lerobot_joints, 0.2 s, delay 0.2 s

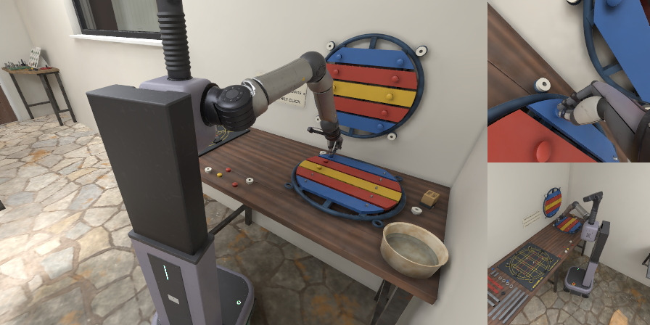R joints 116 31 -9 81 -14 6 4, 549 -410 64, 2 -1 -100, 92 -39 2, 0, tips 11 33 104, 20 40 105, 5 42 104, -8 34 54. Torso joints 834. Base. Camera -508 -430 594, 79 35 -51, 40 -92 0
{"j1.pos": 116.3, "j2.pos": 31.2, "j3.pos": -8.8, "j4.pos": 80.6, "j5.pos": -14.0, "j6.pos": 5.8, "j7.pos": 3.5, "grip.pos": 0, "thumb_x.pos": 11.4, "thumb_y.pos": 33.5, "thumb_z.pos": 104.4, "index_x.pos": 20.1, "index_y.pos": 40.4, "index_z.pos": 105.0, "middle_x.pos": 5.3, "middle_y.pos": 42.4, "middle_z.pos": 104.1, "ring_x.pos": -8.4, "ring_y.pos": 33.7, "ring_z.pos": 54.0, "t1.pos": 834.1, "forward.pos": 0.0, "left.pos": 0.0, "turn_left.pos": 0.0}

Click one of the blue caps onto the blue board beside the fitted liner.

{"j1.pos": 121.5, "j2.pos": 30.3, "j3.pos": -11.4, "j4.pos": 84.5, "j5.pos": -13.7, "j6.pos": 4.4, "j7.pos": 3.4, "grip.pos": 0, "thumb_x.pos": 13.3, "thumb_y.pos": 41.7, "thumb_z.pos": 101.9, "index_x.pos": 19.0, "index_y.pos": 36.6, "index_z.pos": 103.4, "middle_x.pos": 5.3, "middle_y.pos": 41.3, "middle_z.pos": 103.9, "ring_x.pos": -8.4, "ring_y.pos": 34.2, "ring_z.pos": 51.8, "t1.pos": 832.5, "forward.pos": 0.1, "left.pos": 0.0, "turn_left.pos": 0.0}
